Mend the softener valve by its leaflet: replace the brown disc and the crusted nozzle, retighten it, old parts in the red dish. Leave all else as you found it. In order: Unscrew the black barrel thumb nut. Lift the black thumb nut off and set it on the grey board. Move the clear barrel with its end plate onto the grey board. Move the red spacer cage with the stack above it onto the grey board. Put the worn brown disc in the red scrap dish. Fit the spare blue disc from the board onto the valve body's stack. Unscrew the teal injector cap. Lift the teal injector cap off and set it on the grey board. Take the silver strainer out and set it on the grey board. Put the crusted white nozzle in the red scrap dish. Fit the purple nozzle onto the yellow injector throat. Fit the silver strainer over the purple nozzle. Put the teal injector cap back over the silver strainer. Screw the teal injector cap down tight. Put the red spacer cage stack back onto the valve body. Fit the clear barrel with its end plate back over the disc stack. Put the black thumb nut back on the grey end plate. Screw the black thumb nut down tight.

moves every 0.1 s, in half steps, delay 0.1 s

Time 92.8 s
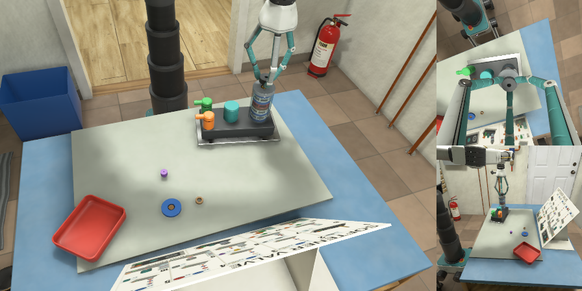C549 R537621414500600500586500449028t500479699i517511699m484511699e448542405

R506490442500528500500m512492495
R507502438500536500500t500510497
R507512441499542501500
R505520448499544501500
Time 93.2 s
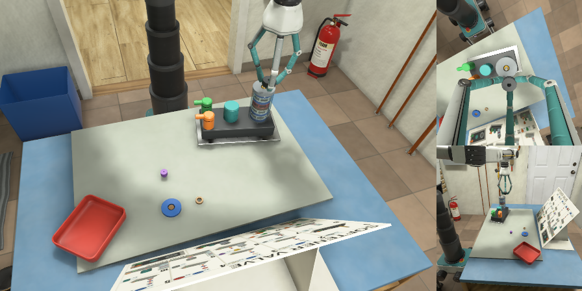C549 R538620402500600500573500432028t500479698i518510699m484511699e449542405

R505528456497544500500
R505532462499544499500i486493495m512492496
R505534468499544499500
R505536473500544500500
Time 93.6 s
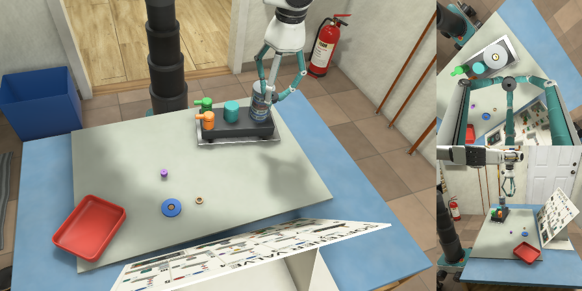C549 R539625396500600500556500417028t500479698i518511699m484511699e450545406

R503538477499544499500
R503540480499544499500
R502540482499544499500
R502540484500544500500
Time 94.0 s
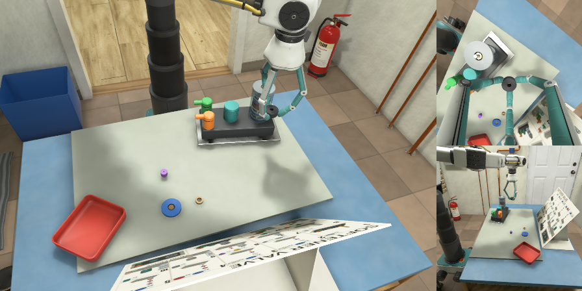C549 R539632391500600500531500405028t500479698i517511699m484511699e452549407

R502542487499544501500
R503544489499544501500
R503546492499544499500
R502548493499546499500
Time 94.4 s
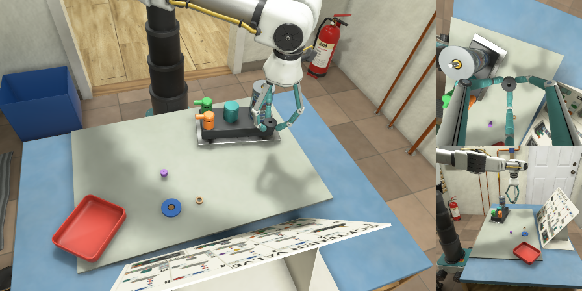C549 R539640388500600500505500400028t500479698i517511699m484511699e454553409

R502550493500546500500
R502552493500544500500
R502558496500544500500
R500562497499542499500
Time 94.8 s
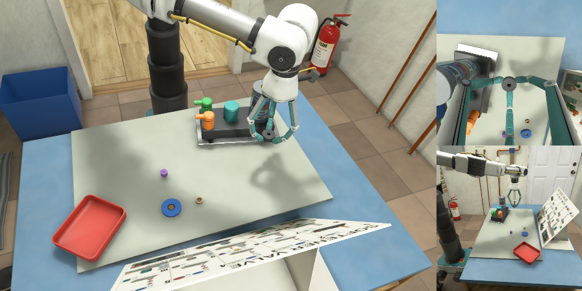C549 R540650386500600500474500403028t500479698i517511699m484511699e456558412

R501568499499536499500
R500566500500528500500
R501558501
R501544501
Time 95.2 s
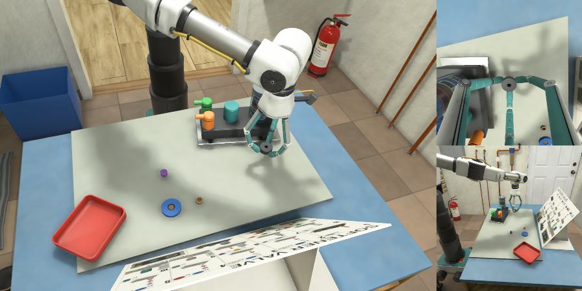C549 R540661386500600500458500409028t500479698i517511699m484511699e459564415

R501526501497502500500
R500510503
Ri487494496
hold
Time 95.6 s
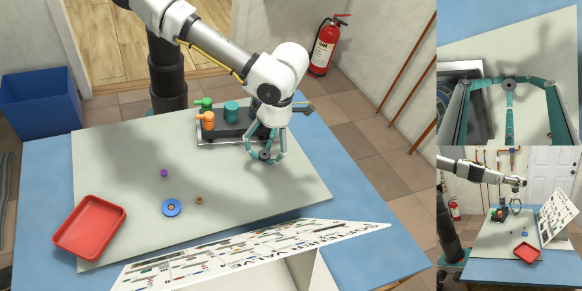C549 R540666386500600499456500410028t500479698i517511699m484511699e460566417

hold
Rt500505499i493497498m506496498
Rt500499500i500499500m501500500
R500498503501502501500i501500500m499500500
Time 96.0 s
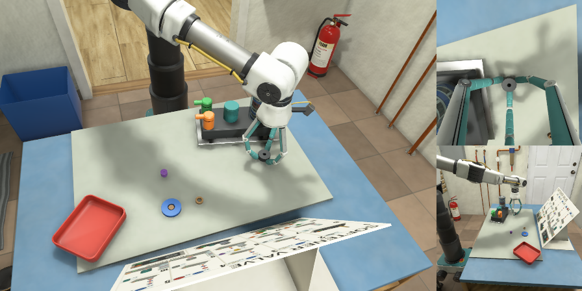C549 R540666386500600499456500410029t500478699i517512699m483511699e460566417

R500496503t500498500i502500500m499501500
R501480504500502500500t500498500i502501500m498501500
R501458504t500497500i502502500m498501500
R500426506500504500500t500492500i508504500m491505500
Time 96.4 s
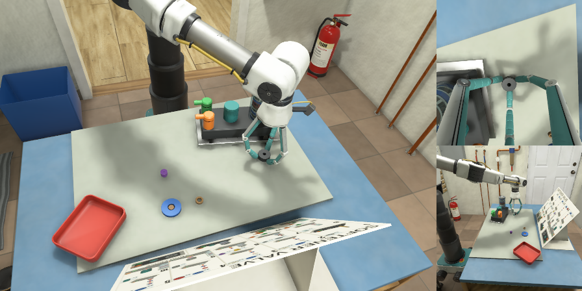C549 R540662386500600500455500411036t500475699i520513699m480513699e459564416

R500404511500508500500t500486500i512507500m487507500
R499390523500516500500t500485500i514507500m485508500e471456470
R498386535500524500500e471454470
R496386548500530500500m495502500
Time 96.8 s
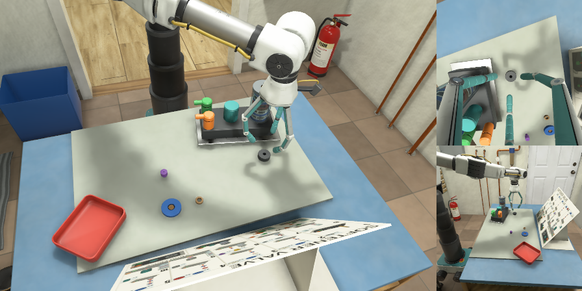C549 R539643390500600499446500416069t500459699i535520699m465521699e454556410

R496388559501534501500t500499501
R494394569501534501500
R492404579501534501500
R492420585501528501500
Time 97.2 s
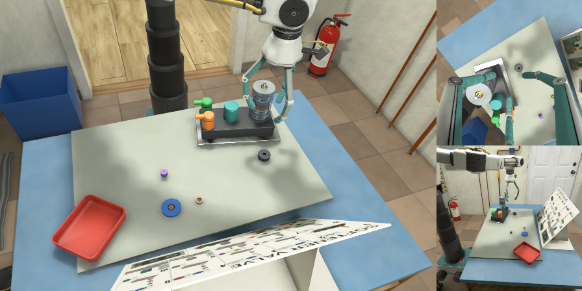C549 R538627399500600499432500427070t500458700i535521699m464521699e449548406

R492438585501524501500
R494462575
R494482561501508501500
R498494538
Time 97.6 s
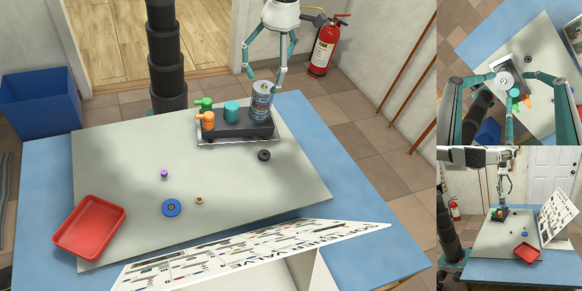C549 R537619413500600500424500435070t500458700i535521699m464521699e448544405

hold
R501500507500500500500
hold
hold
hold
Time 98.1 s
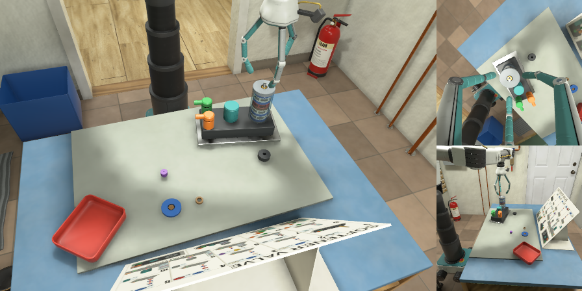C549 R537619415500600500424500435070t500458700i535521699m464521699e448545405

hold
R500518500
R500540500
R500560500
R501568501
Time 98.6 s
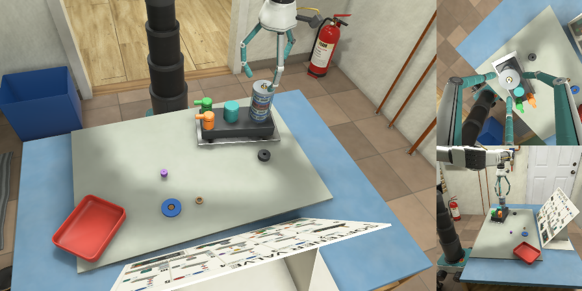C549 R537625414500600500424500435070t500458700i535521699m464521699e448548405

R503558503
R501546504
R501524501
R500512503
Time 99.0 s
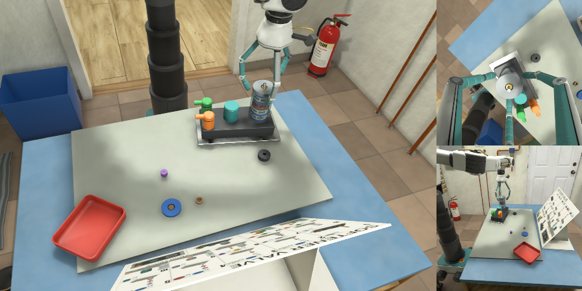C549 R537634414500600500424500435070t500458700i535521699m464521699e448552406

hold
hold
hold
Rt500503500i498499501m502499501
Rt500505500i496498501m504498501
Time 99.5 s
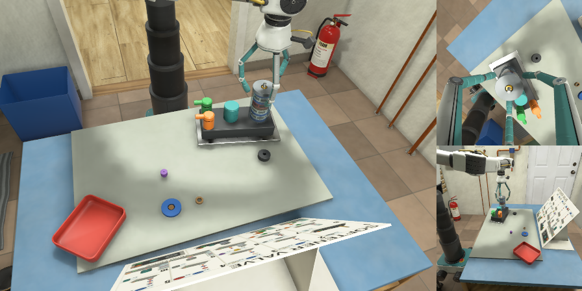C549 R537635414500600500424500435068t500460700i535520699m465520700e448552406

Rt500505500m504497500
Rt500505500i496497500m505497500
Rt500502499i498499499m502498499
Rt500506498i492495498m508496498
Rt500511498i486492497m514492497
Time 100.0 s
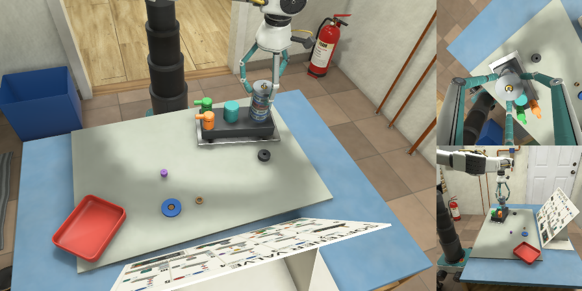C549 R537635414500600500424500435054t500467699i529516699m471517699e448552406

Rt500515497i481489495m519489495
R503494503
R503476503
R503452503
R500430503
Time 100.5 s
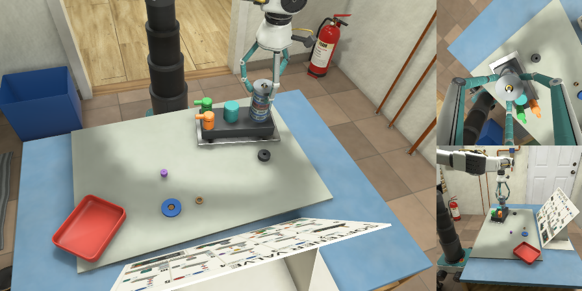C549 R537630414500600500424500435053t500467699i529516699m471516699e448551406

R500416503
R500410503
R503408503
R503408503
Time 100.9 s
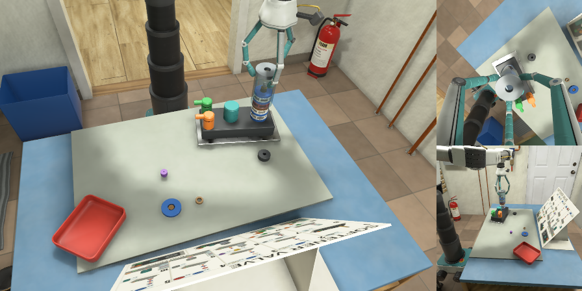C549 R537615414500600500424500435053t500467699i529516699m471516699e448543404

R501410501
R499420496
R495436483
R487464457500504500500
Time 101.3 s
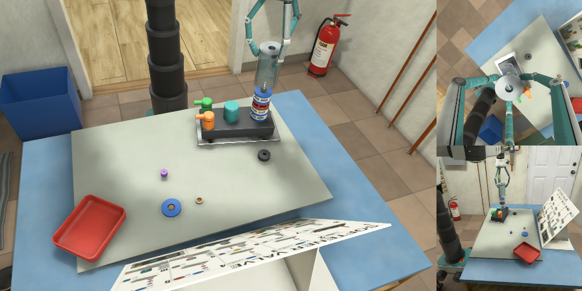C549 R536603413500600500424500435053t500467699i529516699m471516699e448536404

R479492432500508500500
R472518407500512500500
R469536392500518500500
R467550387500522500500
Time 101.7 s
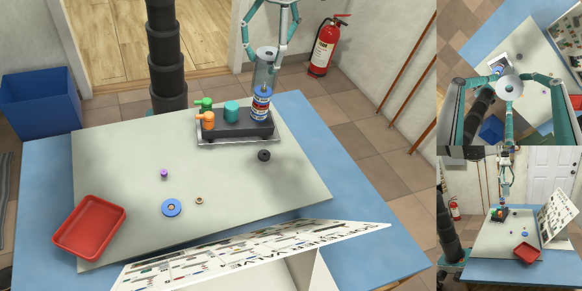C549 R532604398500600500420500440053t500467699i529516699m471516699e443536402

R464558387499524501500
R467566390499526501500
R467570393499526501500
R468576397499528499500
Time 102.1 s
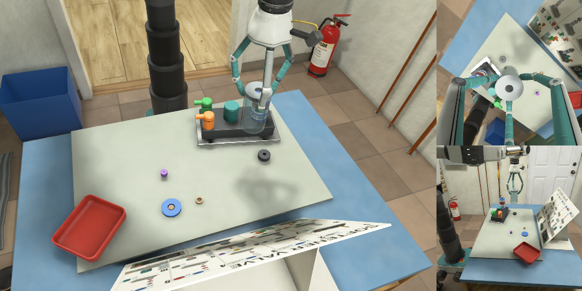C549 R526616378499600501412500453053t500467699i529516699m471516699e440541401

R470580402499526499500
R472588410497524500500i482491496m518490496
R475594419497520500500
R483596439497516500500
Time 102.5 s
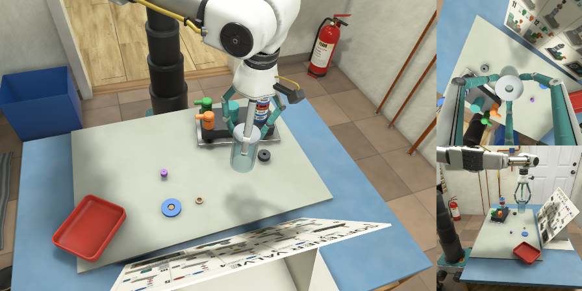C549 R521631361500600501406500467053t500468699i528517699m471517699e443548403

R487592457497510500500
R493574479497506500500
R497554491
R500526500
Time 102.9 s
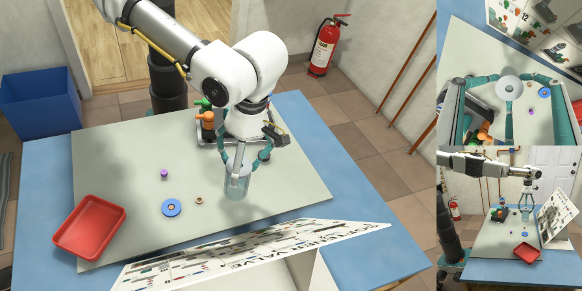C549 R519645355500600500404500472053t500468699i528517699m471517699e448555407

R500510503
hold
hold
Rt500509499i487493497m514493497
R501498504500502500500t500503499i495497499m505498499
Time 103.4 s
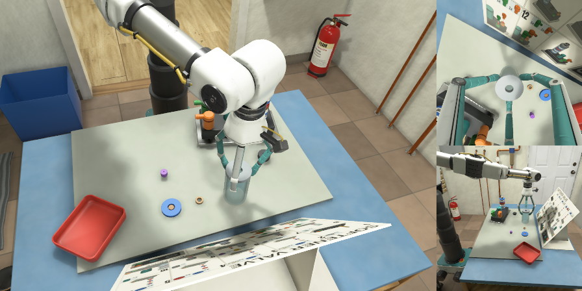C549 R519647355500600500404500472053t500467699i528517699m471517699e448556407

Rt500499500i501500500m499500500
R501496504t500499500i501501500m499501500
R500476503t500498500i501501500m498501500
R501454504t500498500i502501500m498501500
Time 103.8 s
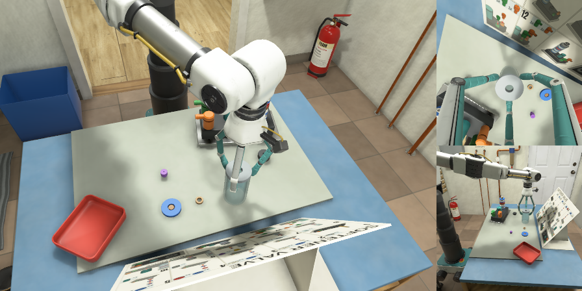C549 R519646355500600500404500473057t500465699i530518699m469518699e448555407

R503436511500502500500t500494500i505503500m495503500
R507432524i506503500m495503500
R514434553500508500500t500495501i504502500
R525438581500514500500
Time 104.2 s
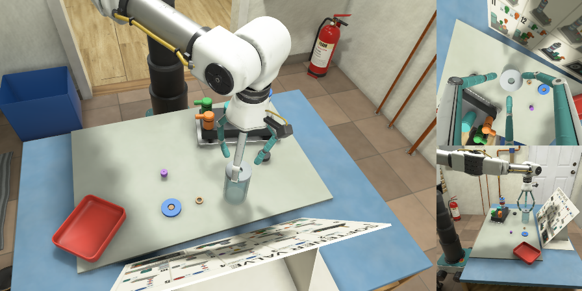C549 R520635358500600500403500474069t500460699i536521699m464521699e443550404

R531446608500522500500
R535450621501526501500
R538458627501530501500e497496500
R539462628501534501500
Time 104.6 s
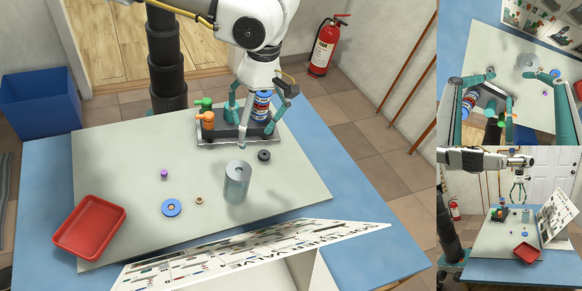C549 R526627378500600499401500489071t500458700i536521699m464521699e440547402

R538468630500534500500
R539470631501532499500
R538474627503528500500
R537478617503522500500
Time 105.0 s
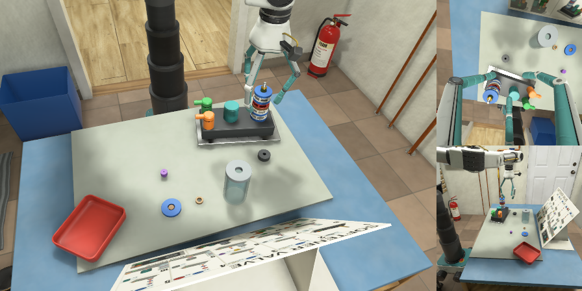C549 R533621403500600500401500510071t500458700i536521699m464521699e443547403

R529484594501514501500
R521488571500508500500
R510492543
hold
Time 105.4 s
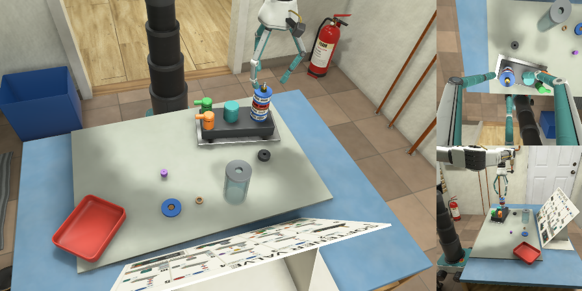C549 R536620414500600499401500515071t500458700i536521699m464521699e448546405

hold
hold
hold
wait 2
R503518503t500502500i499499500m502499500
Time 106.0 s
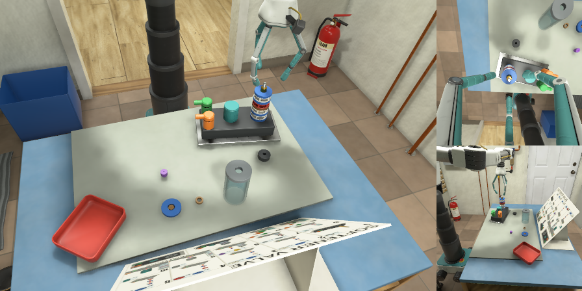C549 R536619414500600500401500515071t500458700i536521699m464521699e448546405

R503540503t500506499i493496499m507496499
R503562503t500502500i498499500m502499500
R501570504t500504500i496497500m504498500
R501574504t500499501i502501501m498501501
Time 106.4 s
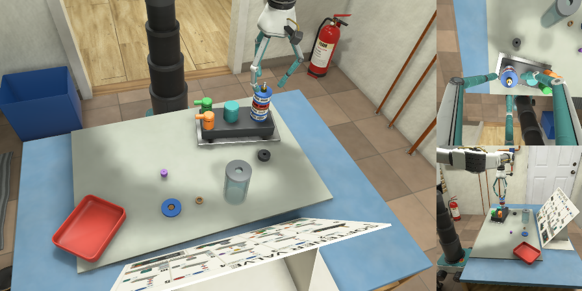C549 R537628414500600500401500515062t500462699i532519699m468519699e448551406

R500572503
R501560501500500500500
R500544503
R501524504
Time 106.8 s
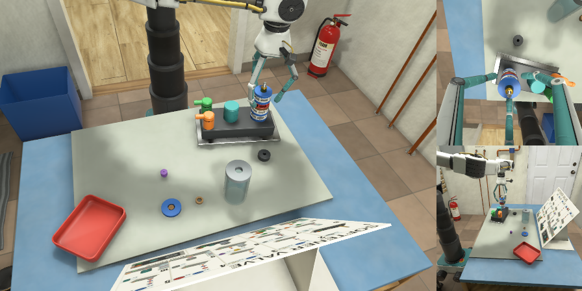C549 R537640414500600500401500515064t500462700i533519700m467519700e448557407

hold
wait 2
Rt500504500i497499500m503498500
Rt500509500i492496500m508496500
Rt500502499i498499499m502499499
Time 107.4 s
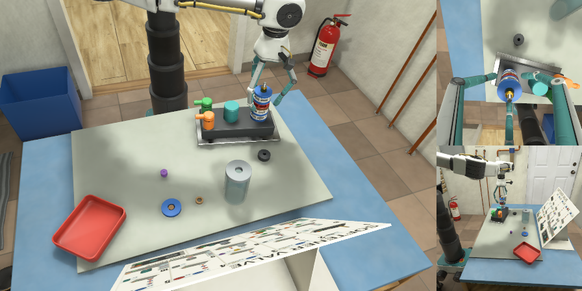C549 R537641415500600500401500515061t500464700i532519700m468518700e448557407

Rt500507498i492495498m508495498
Rt500504500i498499500m502498500
Ri497498501m503498501
Rt500503501i498498501m502499501
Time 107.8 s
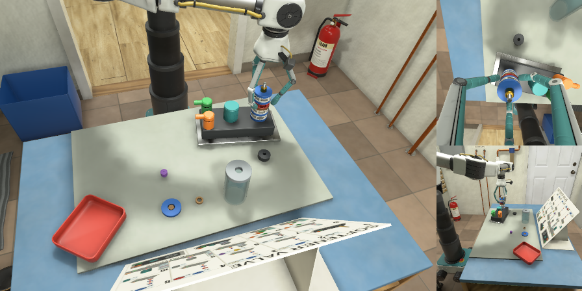C549 R537641415500600500401500515045t500472699i526515699m475514699e448557407

Rt500504499i495497499m505497499
R501496501t500508498i489494497m511494497
R501476501t500511497i485492496m515492496
R501454501
R501430501
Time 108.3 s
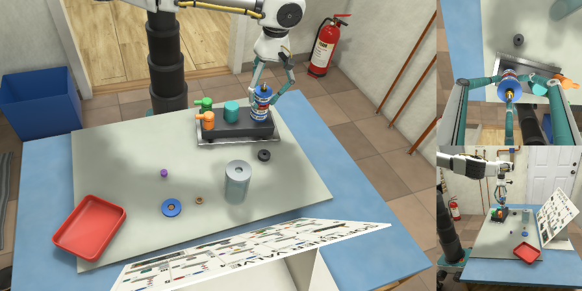C549 R537639414500600500401500515041t500474699i524514699m477513699e448556407

R500418503i488492496m513493496
R500416503t500509498i488493497m512493497
R500422497t500508498i489493497
R491446481
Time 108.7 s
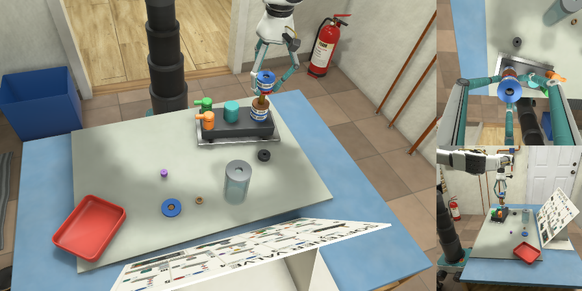C549 R537626414500600500401500515041t500474699i524514699m477513699e448549405

R483474461500504500500m511494497
R470510437501512501500
R465538420500520500500
R460566411499526501500
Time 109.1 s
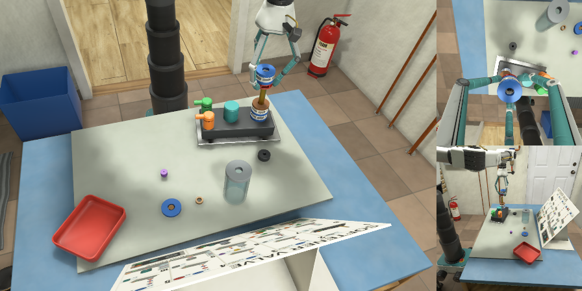C549 R532624404500600500402500521041t500474699i524514699m477513699e443548403

R460582411499530501500
R461594416499534501500
R465602423500534500500
R469610433499532499500
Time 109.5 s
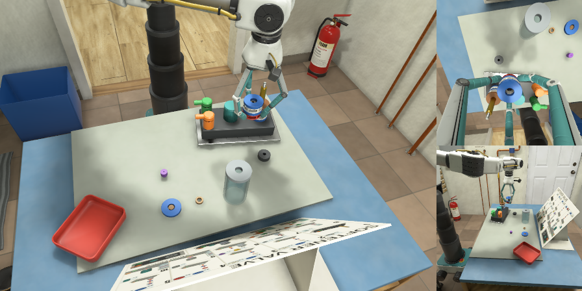C549 R526637391499600500407499537041t500474699i524514699m477513699e438555403

R473614446499530499500
R483610461497524500500
R489600477497516500500
R496578490497508500500
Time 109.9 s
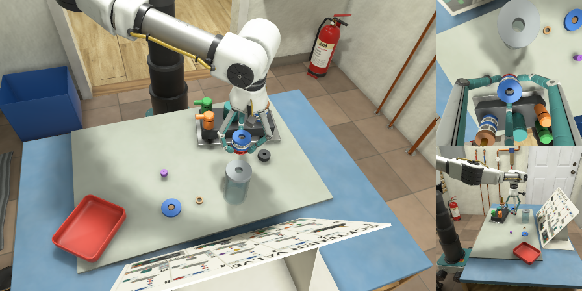C549 R522657381500600501415499552041t500474699i524514699m477513699e439565406

R497554497
R501528501
R500510503500500500500
hold
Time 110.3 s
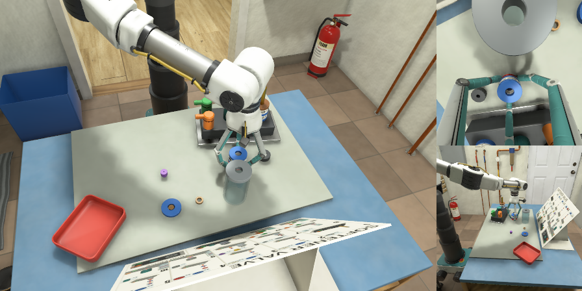C549 R521666380500600500416500554041t500474699i524514699m477514699e440568408

R501502501i488493497m512493497
hold
hold
Rt500507499i491494498m509494498
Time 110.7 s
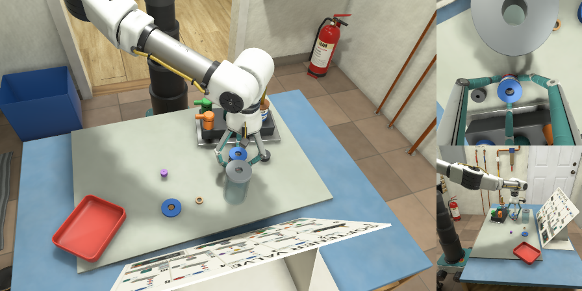C549 R521666380500600500416500554041t500474699i524514699m477514699e441568408

R501502501500502500500t500502499i497498499m503498499
Rt500499500i501500500m499500500
R500498503t500499500i501501500m499501500
R500482503500502500500t500498500i502501500m498501500
R500460503t500497500i502501500m497501500
